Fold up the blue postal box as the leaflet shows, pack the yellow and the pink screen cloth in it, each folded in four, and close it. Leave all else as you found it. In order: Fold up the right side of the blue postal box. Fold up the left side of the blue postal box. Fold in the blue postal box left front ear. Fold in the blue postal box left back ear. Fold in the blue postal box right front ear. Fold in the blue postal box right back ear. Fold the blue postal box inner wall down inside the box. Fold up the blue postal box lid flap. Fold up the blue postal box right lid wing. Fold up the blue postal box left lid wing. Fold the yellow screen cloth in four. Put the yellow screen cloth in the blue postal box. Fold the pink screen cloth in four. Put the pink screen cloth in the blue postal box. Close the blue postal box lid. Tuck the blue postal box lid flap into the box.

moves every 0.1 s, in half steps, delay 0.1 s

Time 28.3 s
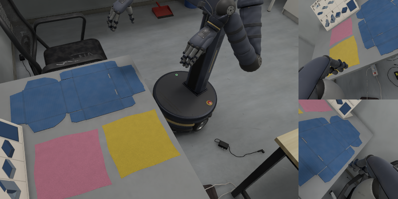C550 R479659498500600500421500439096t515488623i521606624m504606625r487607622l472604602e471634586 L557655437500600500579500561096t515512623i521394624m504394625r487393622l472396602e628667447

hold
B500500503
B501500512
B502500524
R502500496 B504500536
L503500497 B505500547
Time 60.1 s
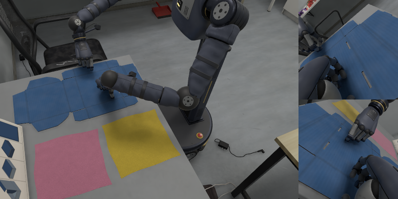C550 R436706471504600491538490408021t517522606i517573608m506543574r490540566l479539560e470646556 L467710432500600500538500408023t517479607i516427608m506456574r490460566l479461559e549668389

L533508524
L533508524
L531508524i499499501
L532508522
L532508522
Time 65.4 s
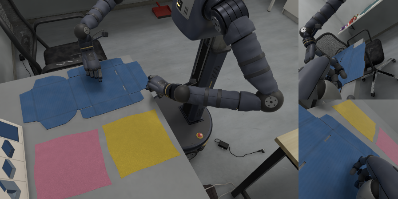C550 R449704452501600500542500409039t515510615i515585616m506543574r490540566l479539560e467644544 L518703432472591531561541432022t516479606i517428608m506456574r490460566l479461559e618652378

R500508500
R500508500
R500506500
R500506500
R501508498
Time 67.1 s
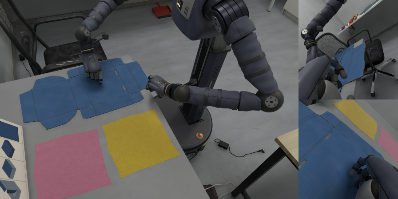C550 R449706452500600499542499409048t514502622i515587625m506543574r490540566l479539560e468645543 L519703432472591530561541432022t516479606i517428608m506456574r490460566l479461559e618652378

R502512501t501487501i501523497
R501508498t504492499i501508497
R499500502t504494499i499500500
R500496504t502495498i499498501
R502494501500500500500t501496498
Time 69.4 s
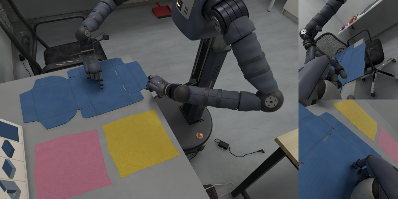C550 R450707450500600500542500409072t515487622i515606623m506543574r490540566l479539560e468646541 L519703432472591531561541432022t516479606i517428608m506456574r490460566l479461559e618652378

hold
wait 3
Rt500502500i500499500
hold
hold
Rt499501500
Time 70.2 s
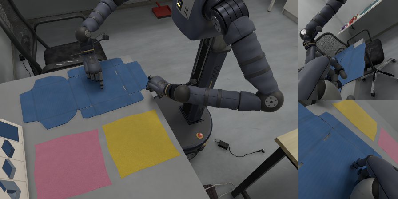C550 R450707450500600500542500409073t515487621i515606623m506543574r490540566l479539560e468646541 L519703432472591530561541432022t516479606i517428608m506456574r490460566l479461559e618652378

R501508503t499498499
Rt499497499
Ri500497501
Ri501496501
Ri501495501
Ri501494502
Ri501492503
R504508506i501490503
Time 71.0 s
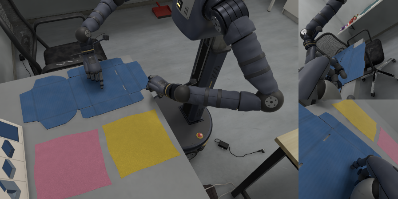C550 R450707450500600499542499409074t515485621i515605624m506543574r490540566l479539560e468646542 L519703432472591531561541432022t516479606i517428608m506456574r490460566l479461559e618652378

R509508510i501489503
R515510517504502502500i501489503
R520510521t501501501i502490503
R525510523t501503502i503489503
R525510523
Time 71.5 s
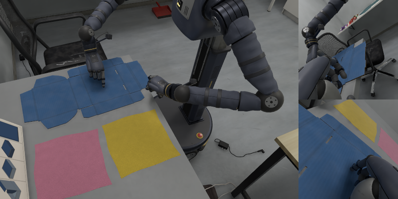C550 R454706453499600499541499409069t515487622i514599626m506543574r490540566l479539560e469646547 L519703432472591531561541432022t516479606i517428608m506456574r490460566l479461559e618652378

R527512524i503492502
R529512525504500500500i503494501
R529512525
R526512526i503496501
R527512524
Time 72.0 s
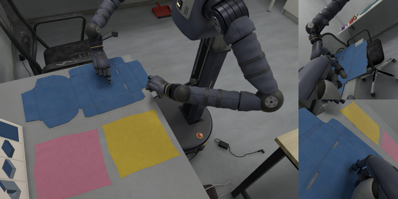C550 R460706458499600498540499408068t515488623i515598626m506543574r490540566l479539560e470647554 L519703432472591531561541432022t516479606i517428608m506456574r490460566l479461559e618652378

R527510524t502500500i503495501
R529510525504500500500t501500500
R527510524
R527510524
R527510524504500500500i502494501
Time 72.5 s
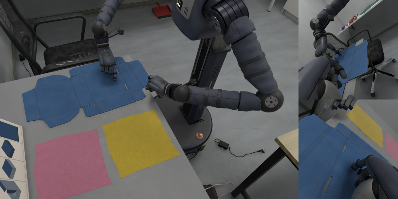C550 R466706463499600498539499408068t515488623i516598626m506543574r490540566l479539560e472647561 L519703432472591531561541432022t516479606i517428608m506456574r490460566l479461559e618652378

R528510522
R528510522i501494502
R527510524504500500500
R527508524
R527508524
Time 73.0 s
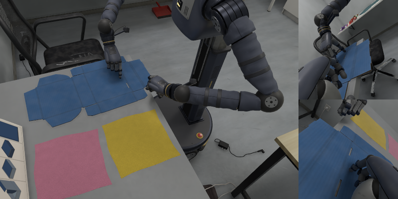C550 R473706468500600499538499408067t515488623i515597626m506543574r490540566l479539560e475647567 L519703432472591531561541432022t516479606i517428608m506456574r490460566l479461559e618652378

R525510523i502496501
R524510521504500500500
R521508517i502497500
R516508513i502498500
R511510511
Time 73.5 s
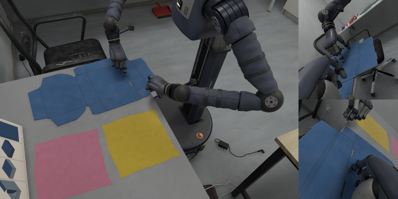C550 R478706472500600499538499407068t515488623i516597626m506543574r490540566l479539560e477646571 L519703432472591531561541432022t516479606i517428608m506456574r490460566l479461559e618652378

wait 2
Ri502496501
hold
Ri502495501
Ri502495502
Ri502494502
hold
R503508503
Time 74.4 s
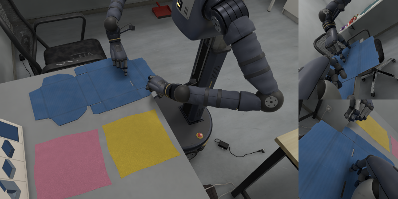C550 R478706472500600499538499407068t515488623i515597626m506543574r490540566l479539560e477646572 L519703432472591531561541432022t516479606i517428608m506456574r490460566l479461559e618652378

hold
Ri503496501
Rt500501500
Ri502497501
Rt500502500
Ri502497501
Rt500503500i502498500
Ri502499500
Rt500503501
hold
Rt501502501
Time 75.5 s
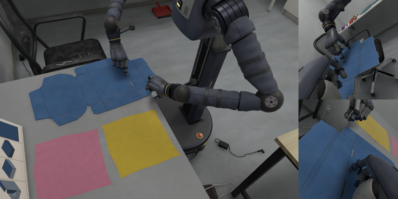C550 R478706472500600499538499407064t515491623i515598625m506543574r490540566l479539560e477646572 L518703432472591530561541432022t516479606i517428608m506456574r490460566l479461559e618652378

Rt501501500
Rt501500500
Ri502497501
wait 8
Ri503497501
hold
hold
Rt500501500
hold
hold
Ri502497501
hold
hold
hold
hold
hold
hold
hold
Ri502498501
Ri502498500
hold
Rt499502501i501498501 Lt500501500i500499500
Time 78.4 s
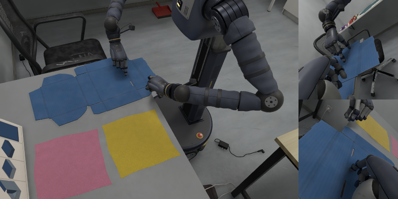C550 R478706472500600499538499407064t516492623i516598625m506543574r490540566l479539560e477646572 L518703432472591531561541432022t516479606i517428608m506456574r490460566l479461559e618652378

R504504506t500513502i500490501 L496496498t499508504i499491505
R503498508500498500500t500516495i500488495 L486492497501498498500t499512512i498483516
R500486511496498498500i499490496 L473484493499498497500t499519516i499477516
R498472514495500496500t500511488i500492487 L462476493495498496500t498525511i500478508
R497470518491500496500t501511486i501490485 L451474493493496495500t501519504
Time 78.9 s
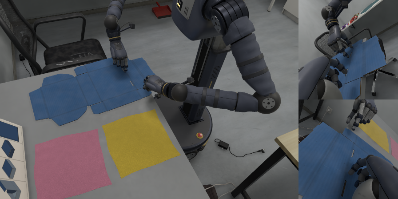C550 R479703475501600497538497408039t516510617i515584620m506543574r490540566l479539560e477645575 L513700431474592529563539433058t515502624i515400625m506456574r490460566l479461559e614654376

R497480523489502495500t501511489i501490488 L444476495493496495500t501509500i501494499
R498492527487504495500t500504494i500498495 L441482498496494494500t500503499
R497498529485504494500t500504498i500497499 L442490500496494494500i500499500
R499502530485506494500t500504499i501495499r500500499 L443498503495494496500
R498502532484506496500t501512498i502487496m500500497r500500497l500500498 L441500506496494498500t500501500
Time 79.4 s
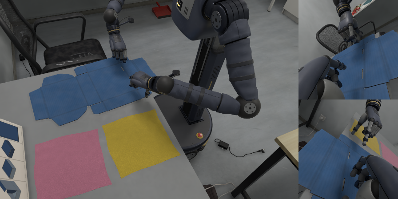C550 R478700482506598482534482408020t517522606i517572607m506543574r490540566l479539560e483642586 L495696430477595523569532435071t515512623i515395624m506456574r490460566l479461559e598663378

R497502533484506496500t500501500i500498499m501500500r500501500l501500500 L440500510497492497500
R496502535487506495500t501505499i501495499m500500498r500500499l501500498 L438500514497492497500
R498504536487506495500t500495501i499506502m500500502r500500502l500500501 L439502518497494497500
R500504537484506496500 L438502520495494496500
R501504539484506496500 L438502525495494496500
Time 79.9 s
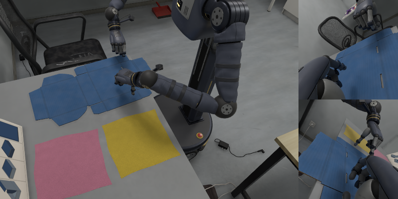C550 R478700491508595470528469409019t517523606i517571607m506543574r490540566l479539559e492638596 L480697434480596519573528438071t515512623i515395624m506456574r490460566l479461559e580671384

R501506541485506494500 L437504528497494497500e434524540
R500506543485504494500 L437506533497492497500
R499508545485504494500 L437506537495492496500
R500508543486506497500 L440506536494494498500
R499506540488506497500 L445508534496494498500
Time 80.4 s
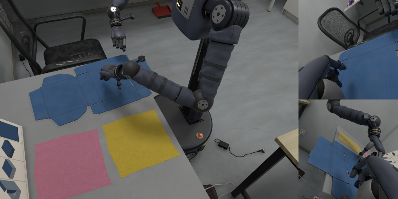C550 R478702502510589456521455413021t517522606i517573607m506543574r490540566l478539560e501635604 L463699443483597514578522442071t515512623i515395624m506456574r490460566l479461559e561676396

R500506532491504496500 L458506528
R500506522493502497500 L472504521498498499500
R500502511 L485504511
R500500504 L494502504500498500500
R502500501500500500500 L500500500
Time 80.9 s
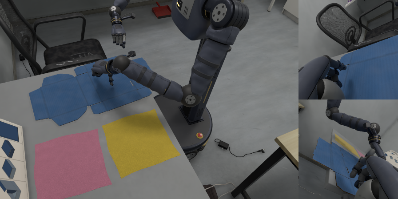C550 R478703507511586451519450416021t517522606i517573607m506543574r490540566l478539560e504634606 L456700448483598512580521443071t515512623i515395624m506456574r490460566l479461559e554676401

hold
hold
hold
L500504500
L500506500
L502506501
